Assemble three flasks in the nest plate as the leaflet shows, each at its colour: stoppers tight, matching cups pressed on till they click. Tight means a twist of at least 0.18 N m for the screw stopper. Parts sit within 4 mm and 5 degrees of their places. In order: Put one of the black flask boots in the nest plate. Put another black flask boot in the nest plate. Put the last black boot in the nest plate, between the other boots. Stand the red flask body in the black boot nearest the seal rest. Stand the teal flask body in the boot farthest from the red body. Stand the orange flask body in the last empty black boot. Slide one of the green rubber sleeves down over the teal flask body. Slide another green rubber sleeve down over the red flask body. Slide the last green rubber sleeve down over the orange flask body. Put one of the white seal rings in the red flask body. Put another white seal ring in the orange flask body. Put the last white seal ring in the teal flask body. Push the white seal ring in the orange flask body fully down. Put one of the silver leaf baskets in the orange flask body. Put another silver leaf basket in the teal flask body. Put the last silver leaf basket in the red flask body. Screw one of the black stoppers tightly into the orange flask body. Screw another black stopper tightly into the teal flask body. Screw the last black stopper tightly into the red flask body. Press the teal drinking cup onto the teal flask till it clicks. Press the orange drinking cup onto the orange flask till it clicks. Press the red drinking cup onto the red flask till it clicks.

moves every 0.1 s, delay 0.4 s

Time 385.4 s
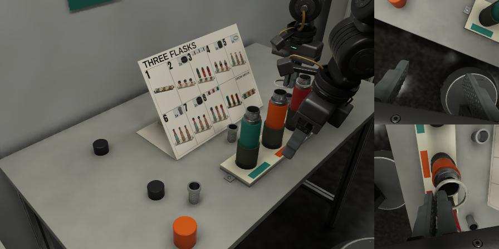C535 R568616464498600501421498562005e614528502 L552605389479596516560500580074e579529320

R500503500
hold
hold
hold
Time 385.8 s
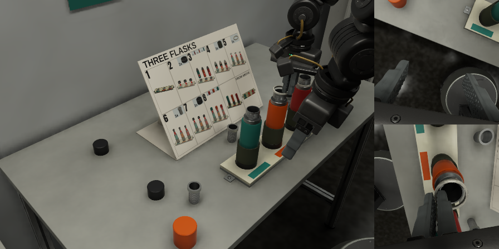C535 R568621464498600501421498562005e613532502 L552605389479596516560500580074e579529320

R500500501500500500510
R500500501500500500507
hold
hold
hold
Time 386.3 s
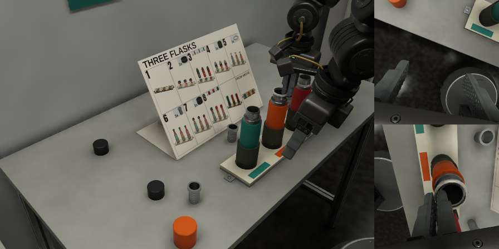C535 R568622464498600502421498562005e613532502 L552605389479596516560500580074e579529320

hold
hold
hold
hold
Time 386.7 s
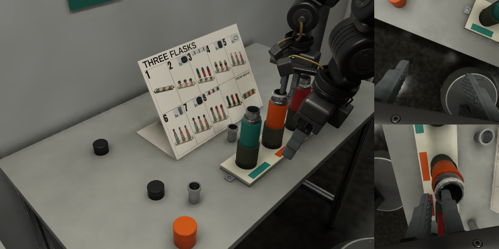C535 R568622464498600502421498562015e613532502 L552605389479596516560500580074e579529320

R509491511500498500500
R520485523500497500500
R530486536500497500500
R537494543500496500505
R540498547499496499500
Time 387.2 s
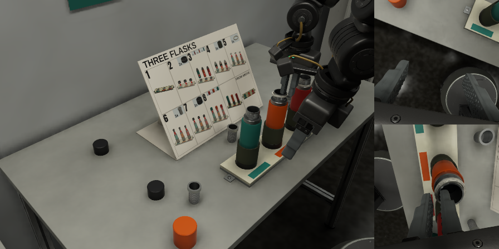C535 R570620466498600502420497561012e614531504 L552606389479596516560500580074e579529320

R540501547499495499500
R539506546500495499500
R539513545500495499500
R537522543500496499500e522510542
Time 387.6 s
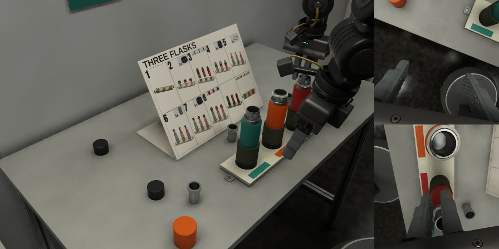C535 R584618483498600501417498556017e620526524 L552605389479596516560500580074e579529320

R534530540500497499500e520515538
R533535539500496499500
R532536538500496499500
R532536537500496499500
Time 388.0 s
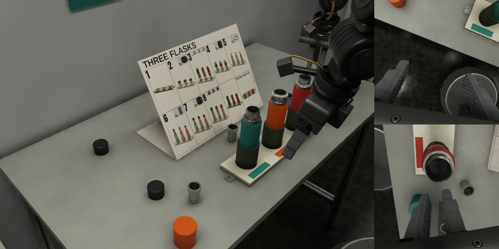C535 R599624501498600501414498551017e630527544 L552605389479596516560500580074e579529320

R532536537500497499500
R532535537500497500500
R532536538500496500500
R532536537500496500500
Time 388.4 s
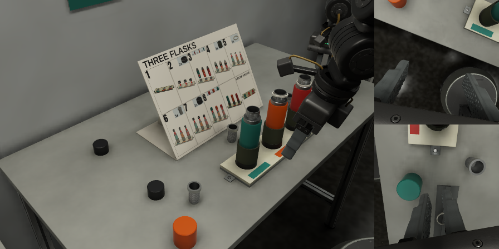C535 R610637514499600501412499547017e638537559 L552605389479596516560500580074e579529320

R531535536500496499500e537533529
R527530532500497499500e535530524
R522525526500498500500
R513514515
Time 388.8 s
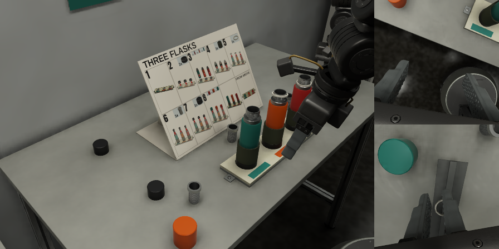C535 R623651529499600500409499542017e650548572 L552605389479596516560500580074e579529320

hold
hold
hold
R500500500
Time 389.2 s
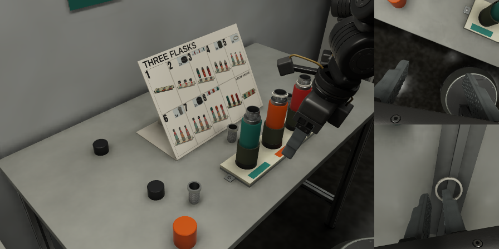C535 R632661539499600500408500539017e663558580 L553605389479596516560500580074e579529320

R500505501
R500512502500500499500
R499517501
R499516501
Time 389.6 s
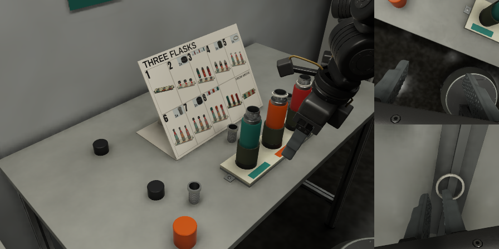C535 R632661539499600500408499539017e663558580 L552605389479596516560500580074e579529320

R500512500
hold
hold
hold
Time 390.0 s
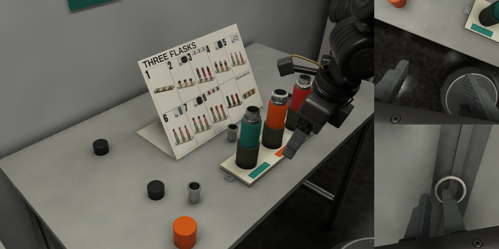C535 R632667540501600500408501539017e661562579 L552605389479596516560500580074e579529320

R499500500500500500490
hold
R500500500
hold
R501500500500500500497
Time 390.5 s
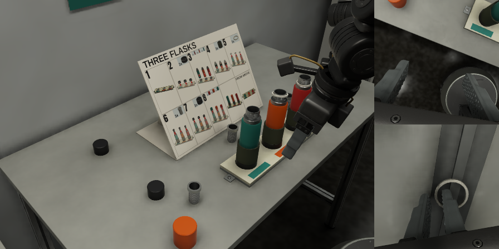C535 R632668540500600500408500539017e661563579 L552605389479596516560500580074e579529320

hold
hold
R500500500500500500508
hold
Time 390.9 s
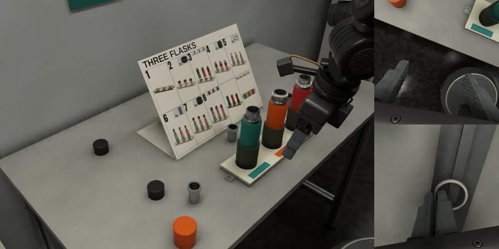C535 R632668540500600500408500539005e661563579 L552605389479596516560500580074e579529320

hold
hold
hold
R496485493
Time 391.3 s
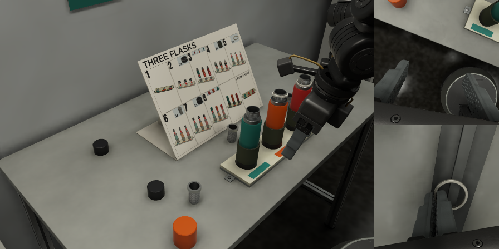C535 R632668540500600500408500539005e661563579 L552605389479596516560500580074e579529320

R491470484
R485459471500499501500e476472486
R481459462e466469478
R479460458
R477460456500499500500
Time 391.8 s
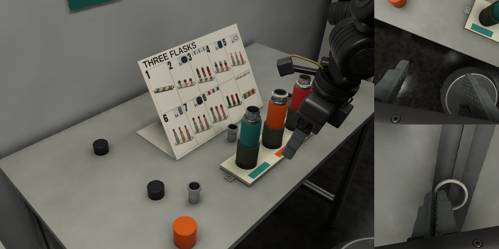C535 R630661536500600500408500539005e660559578 L552605389479596516560500580074e579529320

R479463457
R478462456500499500500
R478462456500499500500
R478461456e475467461
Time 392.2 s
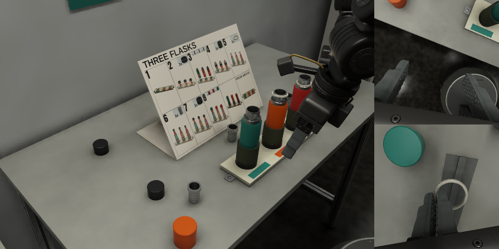C535 R622647521499600500408499538005e646547569 L552605389479596516560500580074e579529320

R478461456500499500500e479466461
R477463455
R476469453500499501500
R474477450500499501500
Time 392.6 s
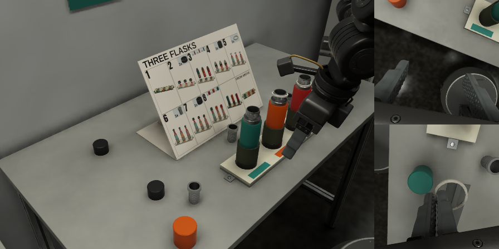C535 R613631504499600501407499537005e634535554 L552605389479596516560500580074e579529320

R473486447
R473493446500498500500
R472496445
R472498446500499501500e484500444
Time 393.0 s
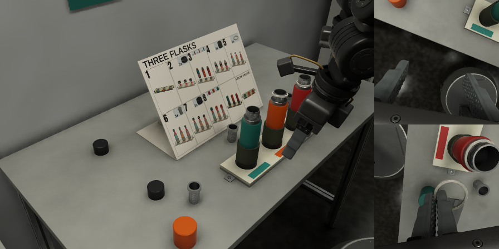C535 R604619485498600501407498536005e626526537 L552605389479596516560500580074e579529320

R476498452
R481498462500499502500
R489499478
hold
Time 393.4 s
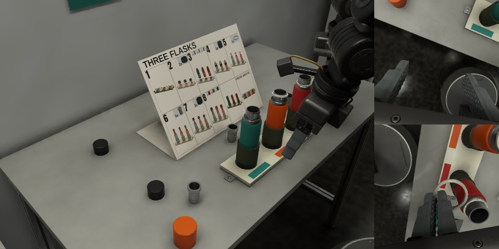C535 R593616463499600501406499534005e618525515 L552605389479596516560500580074e579529320

hold
hold
hold
B504500503
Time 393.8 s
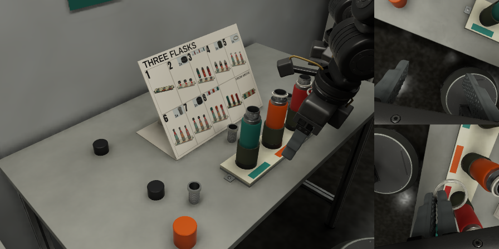C535 R587616452497600502406497533005e616526503 L552605389479596516560500580074e579529320

B515500511
R499500500 B530501522
L496501501 B545501534
L495503500 B555502541
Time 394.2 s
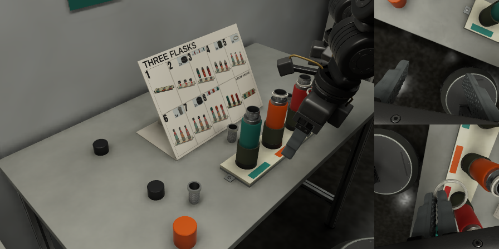C535 R587616453497600501406497533005e615526504 L552605389479596516560500580074e579529320

B560502543
B558502543
B550502536
B539501529
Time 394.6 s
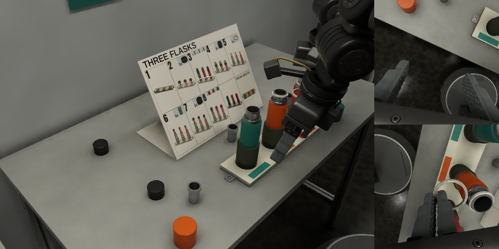C535 R571616451497600501403497526005e594526503 L541605384477596514553500585074e573529317

B523501516
L503498502
hold
L504497501
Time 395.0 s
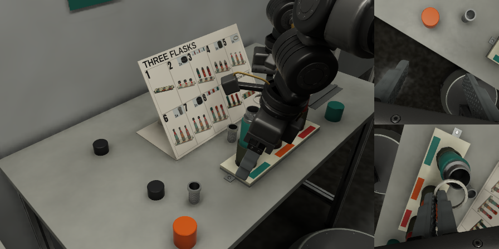C535 R548616445498600501401498515005e567526500 L526606376477597512544500590074e567530313

hold
hold
hold
hold
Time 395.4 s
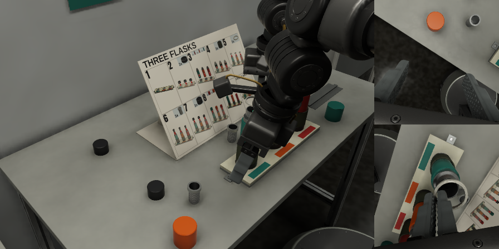C535 R548616444497600501401497514005e564526500 L526605375476596511543500590074e566529312

hold
R503508501
R502516501
R501516500
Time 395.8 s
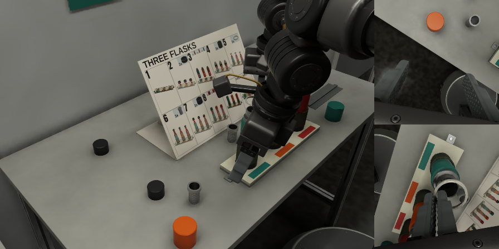C535 R547616444497600501401497514005e565526500 L525606375476596512543500590074e566529313

R500509500
R500503500
R500501500
hold
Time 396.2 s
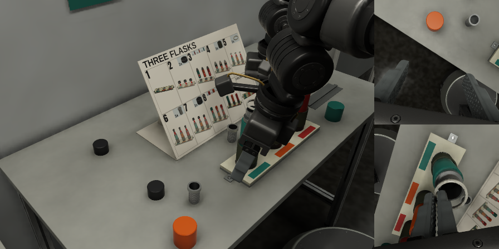C535 R548621445497600501401497514005e564529500 L525605375476596511543500590074e566529313

hold
hold
R500498501
R500496501
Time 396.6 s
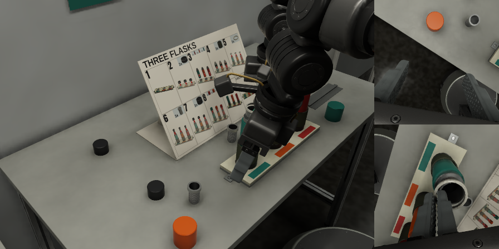C535 R548621445497600501401497514005e563529499 L525605375476596511543500590074e566529313

hold
R499500500
R498502500
R499503500
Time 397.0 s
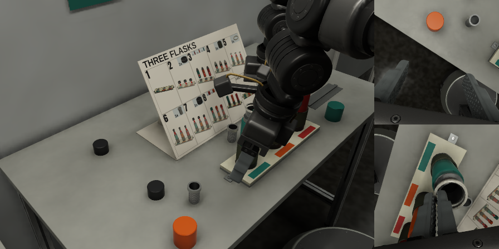C535 R547621445497600501401497514005e563529500 L525605375476596511543500590074e566529313

R500502500
hold
hold
R500500500500500500510
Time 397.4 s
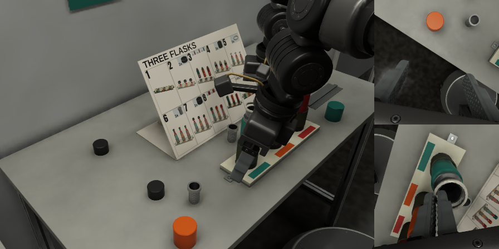C535 R547621445497600501401497514005e563529500 L525605375476596511543500590074e566529313

R500500500500500500507
hold
hold
hold
hold
